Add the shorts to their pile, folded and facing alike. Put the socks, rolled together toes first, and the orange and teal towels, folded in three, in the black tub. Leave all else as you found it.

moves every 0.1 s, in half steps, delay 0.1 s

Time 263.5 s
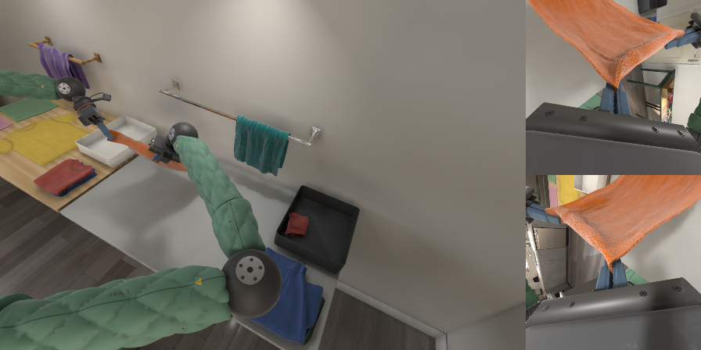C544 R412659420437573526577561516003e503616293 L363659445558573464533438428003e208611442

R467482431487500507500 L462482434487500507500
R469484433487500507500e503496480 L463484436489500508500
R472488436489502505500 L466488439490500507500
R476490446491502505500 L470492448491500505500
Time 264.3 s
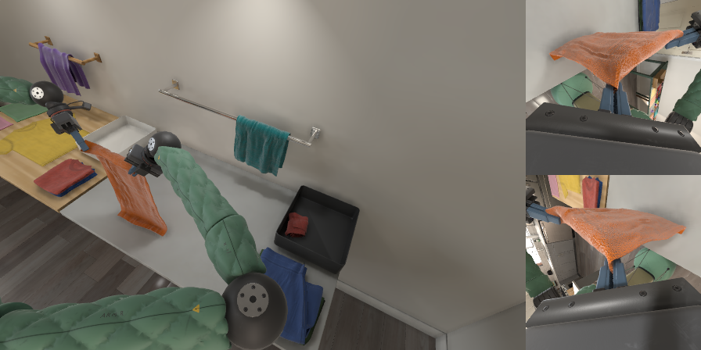C544 R401656399432571517573568508003e505615282 L352655423553571454537432437003e197609437

hold
hold
hold
hold
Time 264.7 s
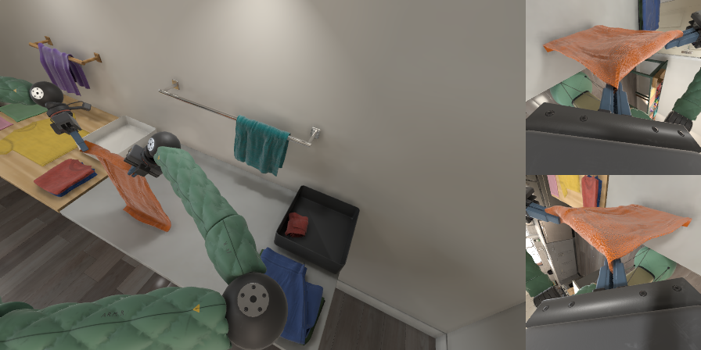C544 R401656399432572516573568507003e505615282 L352656423553571454537432437003e197610436

hold
hold
hold
hold
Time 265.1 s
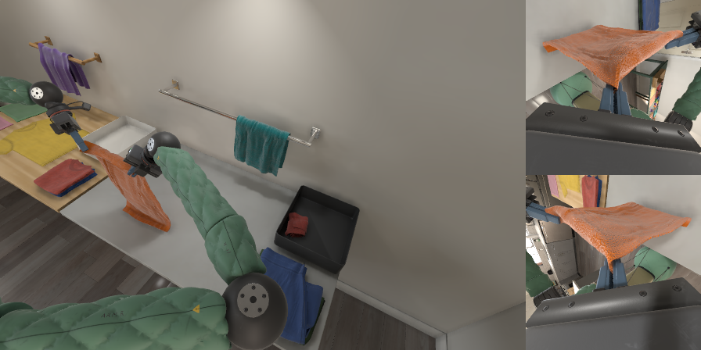C544 R401656398432572516573568507003e505615282 L352655423553571454537432437003e197610436

hold
hold
hold
hold
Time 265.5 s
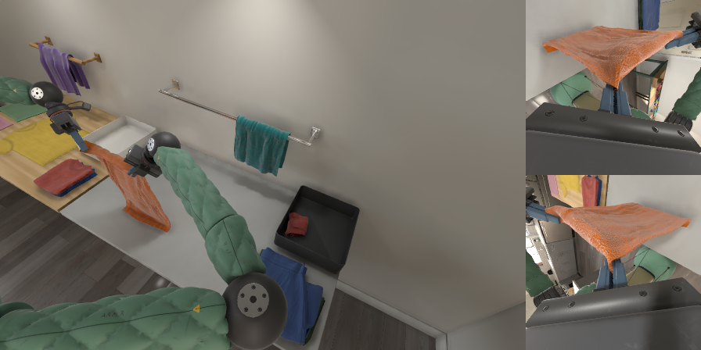C544 R401656398432572516573568507003e505615282 L352655423553571454537432437003e197610436

hold
hold
hold
hold
